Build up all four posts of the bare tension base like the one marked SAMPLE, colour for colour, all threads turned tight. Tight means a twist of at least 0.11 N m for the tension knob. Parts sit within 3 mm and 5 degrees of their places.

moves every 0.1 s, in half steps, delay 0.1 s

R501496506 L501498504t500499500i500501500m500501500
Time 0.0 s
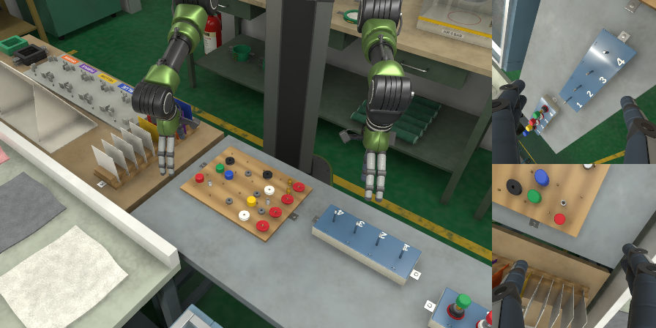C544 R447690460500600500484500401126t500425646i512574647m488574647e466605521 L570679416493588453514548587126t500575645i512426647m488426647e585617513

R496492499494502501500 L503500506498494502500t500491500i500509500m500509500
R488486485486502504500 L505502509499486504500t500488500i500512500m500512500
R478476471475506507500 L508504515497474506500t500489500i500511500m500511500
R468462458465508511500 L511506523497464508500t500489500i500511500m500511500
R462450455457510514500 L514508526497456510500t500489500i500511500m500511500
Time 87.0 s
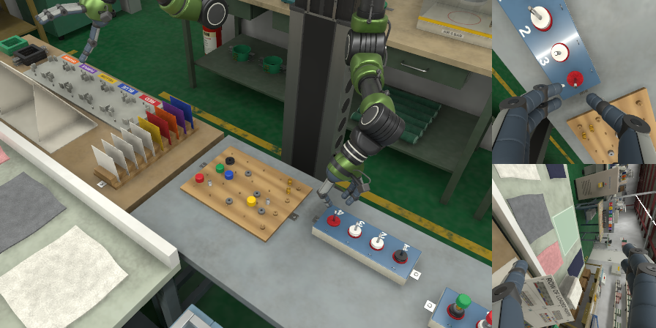C544 R379624498429544445465410473126t500425646i512574647m488574647e468635567 L551698424500600500404500472033t500526646i512476647m488476647e581641516

L398516596500524502500
L397516594500524502500
L400516596500524502500
L400518596500524502500
L400518596500524502500
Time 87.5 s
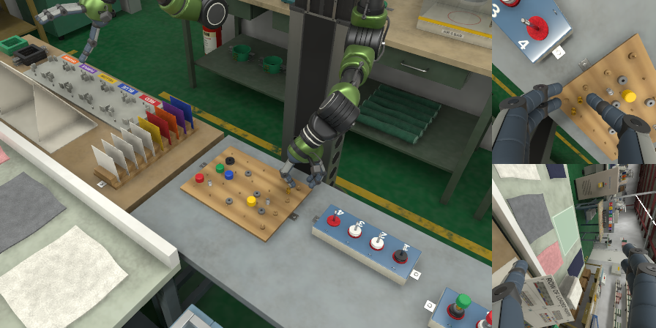C544 R379624498429544445465410473126t500425646i512574647m488574647e468635567 L530701443501600499401501488033t500526646i512476647m488476647e584641524

L398518596502524502500
L398518596502524502500
L397516594500524502500
L397516594500524502500
L397516594500524502500
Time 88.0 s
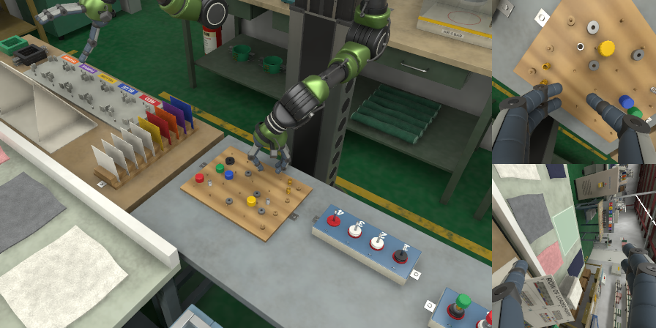C544 R379624498429544445465410473126t500425646i512574647m488574647e468635567 L509705462501600499400501505033t500526646i512476647m488476647e585641524

L401518594502524502500
L408518587502520502500
L419518575500516502500
L434518563
L448518549
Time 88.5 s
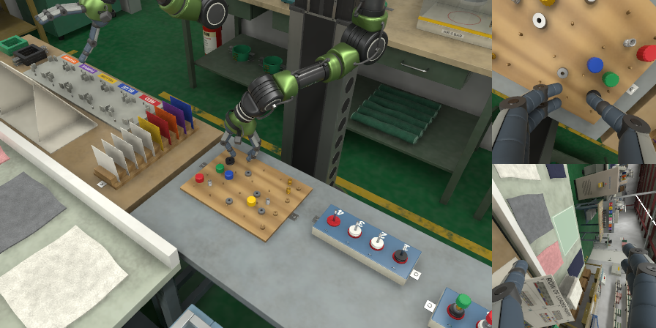C544 R379624498429544445465410473126t500425646i512574647m488574647e468635567 L490709479501600499402501519033t500526646i512476647m488476647e580641519

L464516535
L479514521
L489510511
L497506506
hold
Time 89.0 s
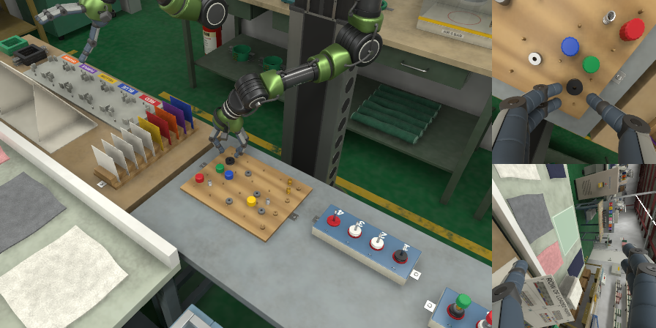C544 R379624498429544445465410473126t500425646i512574647m488574647e468635567 L484712485500600499402500520033t500526646i512476647m488476647e578641518

hold
hold
L502524502
L502546502
L502554502
L500544500500500500500
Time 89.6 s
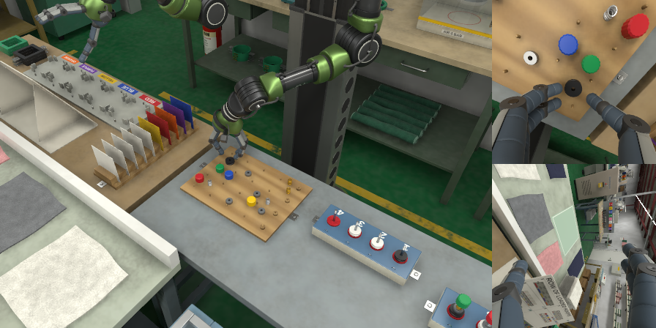C544 R379624498429544445465410473126t500425646i512574647m488574647e468635567 L483716485500600500402500520033t500526646i512476647m488476647e577641518

L500526500
hold
hold
hold
Lt500496500i500504500m500504500
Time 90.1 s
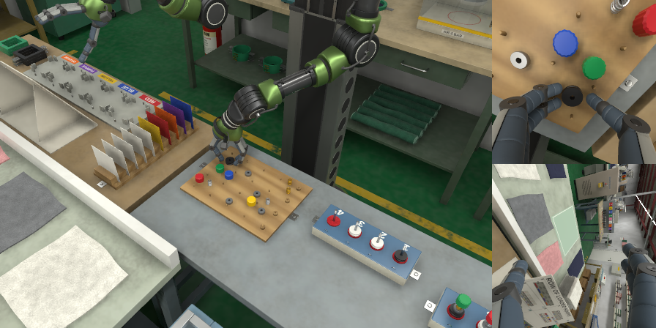C544 R379624498429544445465410473126t500425646i512574647m488574647e468635567 L483721485500600500402500520033t500526645i512476647m488476647e576641517

Lt500495500i500505500m500505500
Lt500495500i500505500m500505500
Lt500495500i500505500m500505500
Lt500495500i500505500m500505500
Lt500499500i500501500m500501500
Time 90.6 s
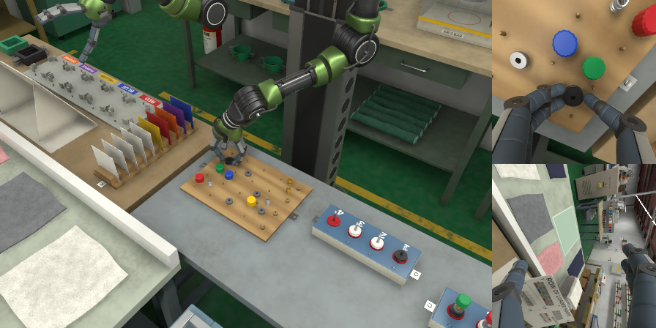C544 R379625498429544445465410473126t500425646i512574647m488574647e468635567 L483721485500600500402500520024t500521646i512481647m488480647e576641517

Lt500496499i500503499m500502499
Lt500494497i500504498m500504498
L506498501
L512480496t500494498i500505499m500505499
L519456487
L540440465500494500500i500505499
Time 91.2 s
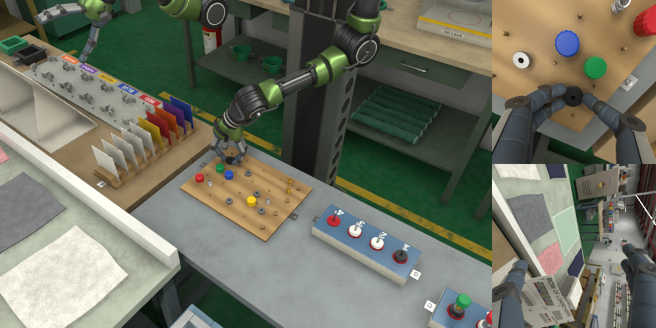C544 R379625498429544445465410473126t500425646i512574647m488574647e468635567 L484718485500600500402500520022t500520645i512481647m488481647e577641518

L565436441500488500500
L587446422500480500500
L597458413500476500500
L601470408500472500500
L603476408500470498500
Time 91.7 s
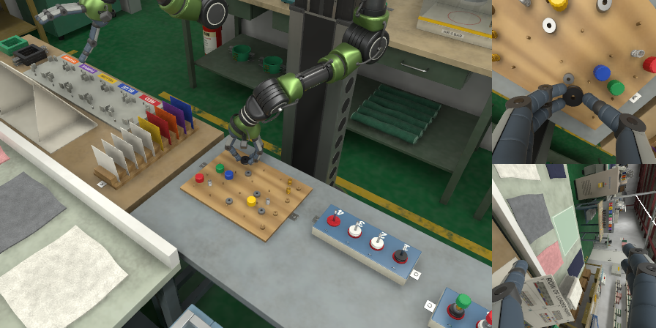C544 R379624498429544445465410473126t500425646i512574647m488574647e468635567 L500708470499600500400499508022t500520645i512481647m488481647e585641522

L603478406500470498500
L605478408500470498500
L605478406498470498500
L605480406498470498500
L605480406498470498500
